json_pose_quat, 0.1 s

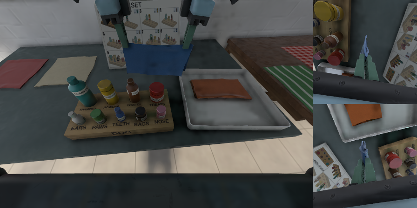R 610 -105 207, 0 10 -100, -100 1 1, 5. L 612 110 210, 0 -10 -100, 100 1 0, 5. Base. Head 0 54. Camera 220 0 386, 58 0 -81, 0 -100 0
{"right": {"position": [0.610, -0.105, 0.207], "rotation": [0.033, -0.702, 0.710, 0.037], "gripper": 0.005}, "left": {"position": [0.612, 0.110, 0.210], "rotation": [0.036, 0.704, 0.708, -0.033], "gripper": 0.005}, "base": [0.000, 0.000, 0.000], "head": [0.000, 0.950]}

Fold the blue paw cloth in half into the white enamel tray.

{"right": {"position": [0.610, -0.106, 0.207], "rotation": [0.032, -0.702, 0.711, 0.036], "gripper": 0.004}, "left": {"rotation": [0.036, 0.705, 0.708, -0.032], "gripper": 0.004}, "base": [0.001, -0.032, -0.005]}
